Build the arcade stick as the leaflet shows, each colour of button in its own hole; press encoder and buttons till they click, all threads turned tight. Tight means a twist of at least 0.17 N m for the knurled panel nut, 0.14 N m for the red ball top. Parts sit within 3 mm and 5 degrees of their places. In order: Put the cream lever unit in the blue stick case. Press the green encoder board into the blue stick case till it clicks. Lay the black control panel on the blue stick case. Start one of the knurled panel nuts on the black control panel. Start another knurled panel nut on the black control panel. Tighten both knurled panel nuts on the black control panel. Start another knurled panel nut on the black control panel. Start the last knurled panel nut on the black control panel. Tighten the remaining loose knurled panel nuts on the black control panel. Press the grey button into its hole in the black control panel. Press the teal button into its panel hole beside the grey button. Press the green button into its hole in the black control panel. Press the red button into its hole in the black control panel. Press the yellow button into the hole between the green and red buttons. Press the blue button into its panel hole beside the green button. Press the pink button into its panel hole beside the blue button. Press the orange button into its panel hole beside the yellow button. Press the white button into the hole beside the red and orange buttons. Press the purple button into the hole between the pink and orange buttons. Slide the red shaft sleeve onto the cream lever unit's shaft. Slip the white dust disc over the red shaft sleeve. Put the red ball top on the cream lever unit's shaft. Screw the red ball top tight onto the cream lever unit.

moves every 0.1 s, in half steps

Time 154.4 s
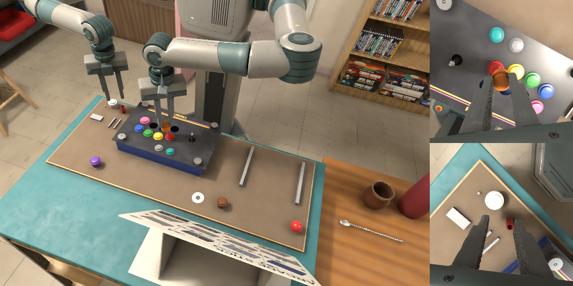C552 R418689448501600500595499531038e351625500 L470675408500600499405500469023e554598397

R468518529 L478526557
L491532531
L499526512
L501514504
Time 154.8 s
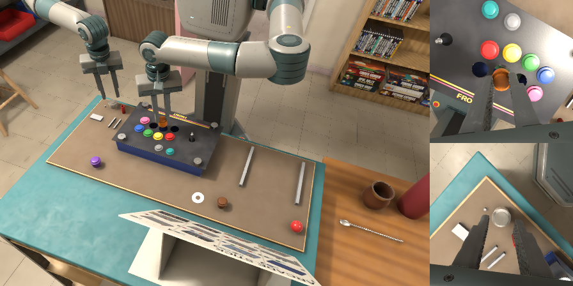C552 R414691451501600500595499532038e349625506 L467680415500600499405500469023e549601398

hold
hold
R501498502
hold
